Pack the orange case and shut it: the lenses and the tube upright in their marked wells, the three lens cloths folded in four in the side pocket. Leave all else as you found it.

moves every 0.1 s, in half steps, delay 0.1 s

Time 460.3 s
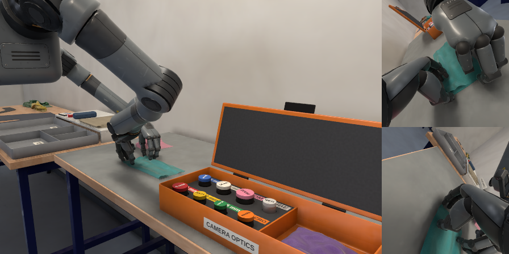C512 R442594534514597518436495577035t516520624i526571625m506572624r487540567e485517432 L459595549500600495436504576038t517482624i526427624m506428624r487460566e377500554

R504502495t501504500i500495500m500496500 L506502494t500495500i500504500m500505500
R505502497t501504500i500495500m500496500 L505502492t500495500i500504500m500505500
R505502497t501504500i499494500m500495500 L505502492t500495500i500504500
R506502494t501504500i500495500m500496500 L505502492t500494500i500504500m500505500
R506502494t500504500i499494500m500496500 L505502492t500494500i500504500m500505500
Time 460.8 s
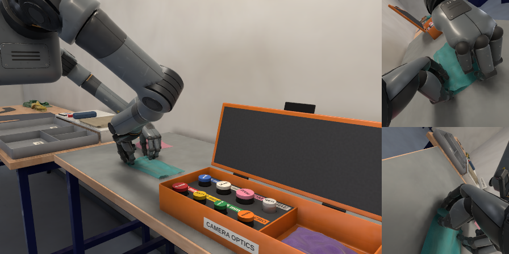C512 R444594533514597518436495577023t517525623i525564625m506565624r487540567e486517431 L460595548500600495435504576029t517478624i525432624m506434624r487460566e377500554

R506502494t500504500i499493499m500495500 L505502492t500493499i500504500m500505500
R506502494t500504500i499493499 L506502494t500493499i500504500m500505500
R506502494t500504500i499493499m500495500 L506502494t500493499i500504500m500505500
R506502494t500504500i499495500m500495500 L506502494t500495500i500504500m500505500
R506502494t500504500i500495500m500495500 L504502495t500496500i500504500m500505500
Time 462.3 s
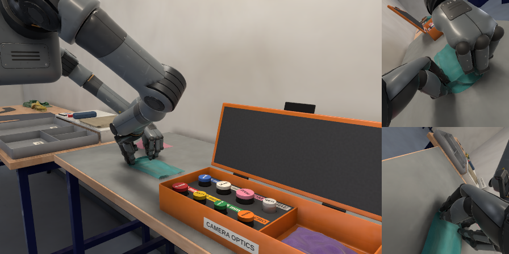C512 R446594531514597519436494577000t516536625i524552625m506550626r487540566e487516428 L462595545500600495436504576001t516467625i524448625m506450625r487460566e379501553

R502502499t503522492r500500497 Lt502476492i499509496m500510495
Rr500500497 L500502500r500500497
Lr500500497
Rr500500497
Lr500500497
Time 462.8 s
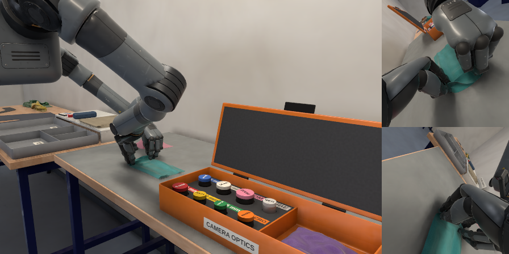C512 R446594530514597519436495577000t515536624i524552625m506550625r487540561e487516428 L462595545500600495436504576000t517465625i524448625m506451625r487460562e379500554

Rr500500497 Lr500500497
hold
R502500499r500501498 L500500500r500499498
R502494499498500501500 L502496499r500499498
R503486498496500500500r500501499 L503488498499500503500
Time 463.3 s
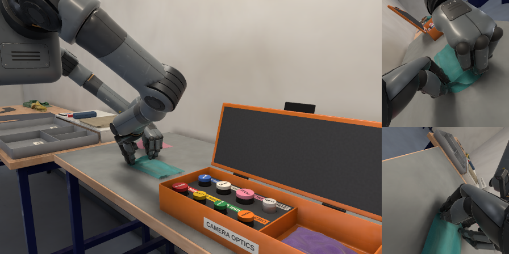C512 R446594530514597518436495577000t515537624i524551625m506550625r487541558e488515428 L462594545500600495436504576000t517465625i524448625m506451625r487459558e379500554

R503476498494500502500r500501499 L505478497499500506500r500499499
R504468495494500502500r500501499 L507470496499500506500
R504462495494500502500r500501499e525462510 L507464496499500506500r500499499
R504462495492500503500e524460511 L507462493499500506500
R504466495492500503500 L506466494499500506500
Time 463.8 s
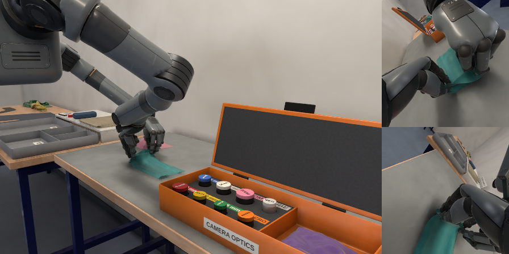C512 R447585529512598512436498577000t515537624i524551625m506550625r486543556e493507430 L464586544495600494435501576000t517464624i524448625m506452625r486458556e380494556

R505472497493500504500 L505472497499500506500
R503478498 L503480498
R502486499497500499500 L503488498
R499494498497500499500 L502494499
hold
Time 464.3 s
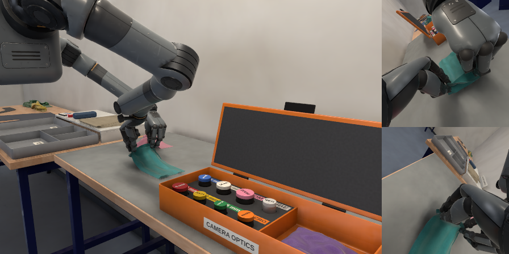C512 R448580528511599509436500577000t515537624i524551625m506550625r486543556e495503431 L465582543492599493435500576000t517464624i524448625m506452625r486458556e381491557

R500500500
L500500500
R502496499 L501496497
R501488494 L501488494
R502478492 L503478493
R504468488 L502468489
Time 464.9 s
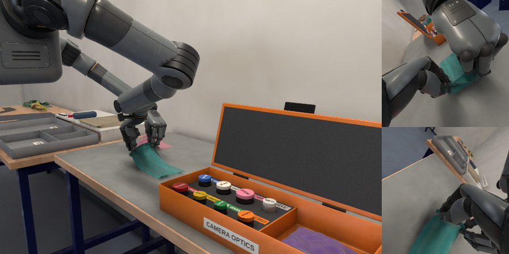C512 R448579528511599508436500577000t515537624i524551625m506550625r486543556e496502431 L465581543492599493435500576000t517464624i524448625m506452625r486458556e381490557

R505456485 L504456483
R506446480 L507444481
R506440480 L506440480
R503436482 L504436481
R497436488 L498436489
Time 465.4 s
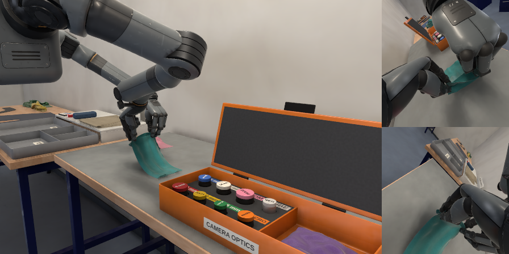C512 R449565523511599509436500577000t515537624i524551625m506550625r486543556e501494425 L466567538493600493435500576000t517464624i524448625m506452625r486458556e379480560

R491436497 L491436497
R485436503 L485436503
R481438507 L481438507498502501500
R477440512 L477440512
R471444518 L472442516
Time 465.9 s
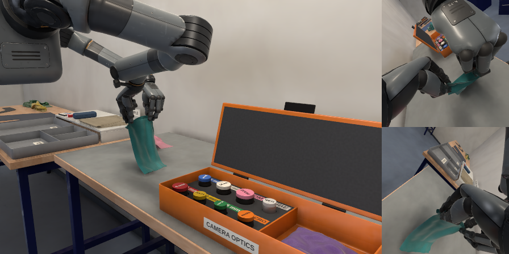C512 R446548523511599509436500577000t515537624i524551625m506550625r486543556e503487427 L463550538492599493436500577000t517464624i524448625m506452625r486458556e372470563

R467454523 L465454523
R458468531e490488547 L458468531
R454482536 L454484536
R458494534 L459496536501500502500
R468498528 L468500528
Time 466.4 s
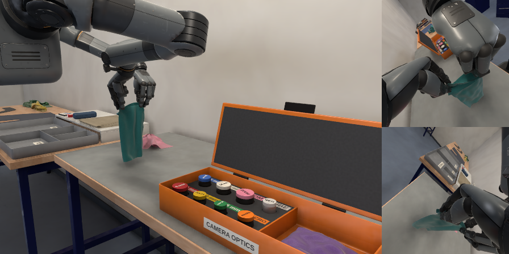C512 R436539531511599508436500577000t515537624i524551625m506550625r486543556e500485439 L453540545492599493436501577000t517464624i524448625m506452625r486458556e361465564

R477500520 L479500518
R486500511 L488500510
L493500504
hold
L500500500
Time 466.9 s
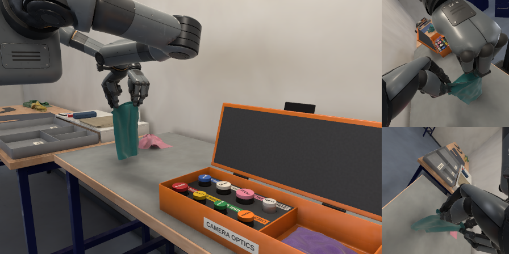C512 R431539535511599508436500577000t515537624i524551625m506550625r486543556e498486443 L448540549492599493436500577000t517464624i524448625m506452625r486458556e358465564

hold
hold
hold
hold
hold
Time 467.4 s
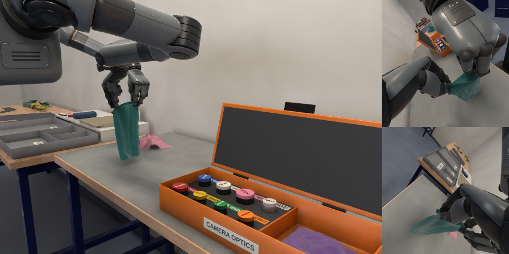C512 R431539535511599509436500577000t515537624i524551625m506550625r486543556e498486443 L448541549492599493436500577000t517464624i524448625m506452625r486458556e358465564

hold
hold
hold
hold
hold
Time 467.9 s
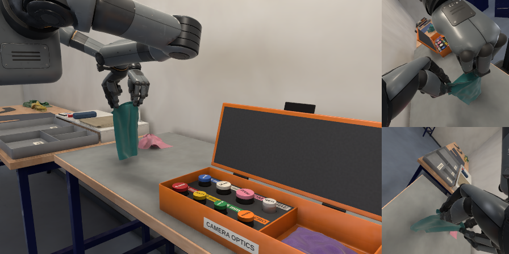C512 R431539535511599509436500577000t515537624i524551625m506550625r486543556e498486443 L448541549492599493436500577000t517464624i524448625m506452625r486458556e358465564

hold
hold
hold
hold
hold
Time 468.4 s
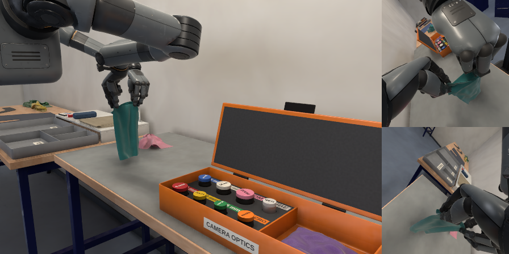C512 R431539535511599509436500577000t515537624i524551625m506550625r486543556e498486443 L448541549492599493436500577000t517464624i524448625m506452625r486458556e358465564

hold
hold
hold
hold
hold
R501508497 L502508499
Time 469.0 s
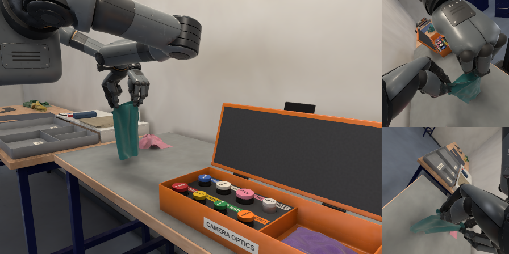C512 R431539535511599509436500577000t515537624i524551625m506550625r486543556e498486443 L448541549492599493436500577000t517464624i524448625m506452625r486458556e358465564

R501516497 L501516497
R501526494 L501526494
R505532492 L505532492
R510540486 L510540486
R516544480 L516544480
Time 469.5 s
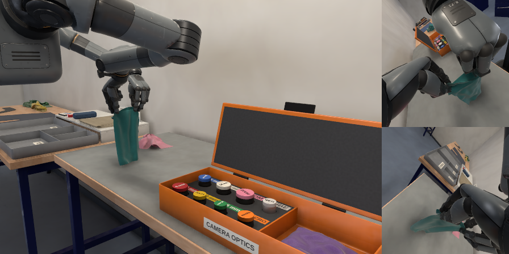C512 R432545533511599509436500577000t515537624i524551625m506550625r486543556e498489441 L449547548492599493436500577000t517464624i524448625m506452625r486458556e360467564

R520546475 L520544475
R522542472 L523540473
R523540473 L523540473
R523542473 L525542472
R525542472 L525540472
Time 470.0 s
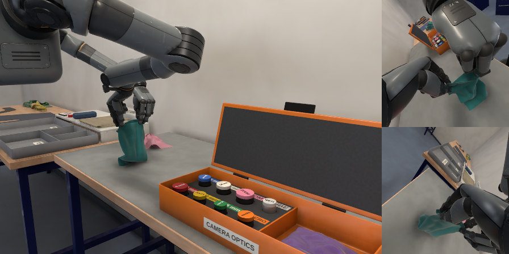C512 R438558526511599509436500577000t515537624i524551625m506550625r486543556e499495432 L455560541491599493436500577000t517464624i524448625m506452625r486458556e368475563

R526538469 L525538472
R527534468 L527536468
R529534467 L531532466
R531532466 L531530466
R531530466 L531528466499500498500
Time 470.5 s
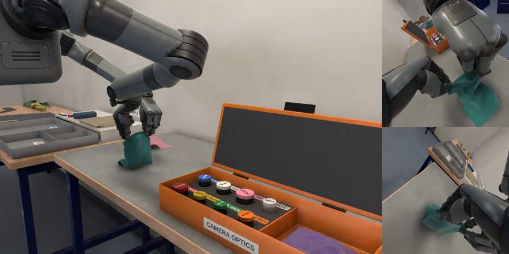C512 R446568518511599509436500577000t515537624i524551625m506550625r486543556e501497422 L463569532491599493436499577000t517464624i524448625m506452625r486458556e377482561

R529530464 L531528466
R529528464e507492467 L531528466
R531528463 L531530463
R532528465 L531528463
R531526463 L530526462
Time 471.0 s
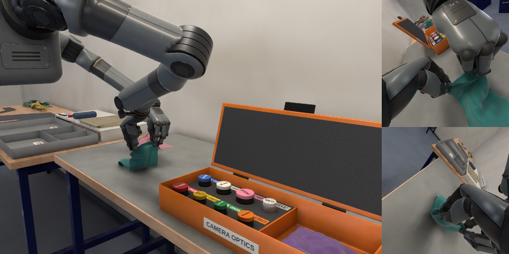C512 R454576508511599509436500577000t515537624i524551625m506550625r486543556e502495412 L471577523492599493436500577000t517464624i524448625m506452625r486458556e386488556

R531524463 L530522462
R531522459 L532520461
R531520459 L532520461
R532520461 L531520459
R532520461 L531518459
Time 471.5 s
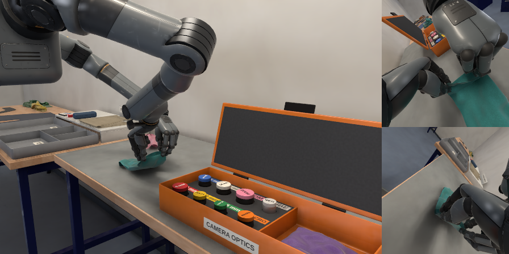C512 R462581499511599509436500577000t515537624i524551625m506550625r486543556e503493405 L479582514492599493436500577000t517464624i524448625m506452625r486458556e394493551

R532516458 L531516459
R530512457 L531512459
R526506462 L527506461
R520502468 L522500467
R515500476 L515500476
